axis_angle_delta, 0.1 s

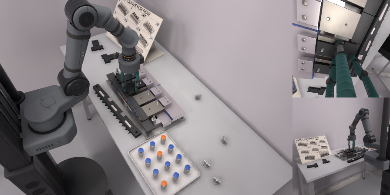R 468 106 905, 0 0 -100, -38 -93 0, 52. Base. Camera 209 -660 1746, 27 60 -75, 92 -40 1

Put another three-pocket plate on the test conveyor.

position: 0.1 0.0 -0.1; rotation: 0.21 -0.91 0.35 0.1; gripper: 4.3
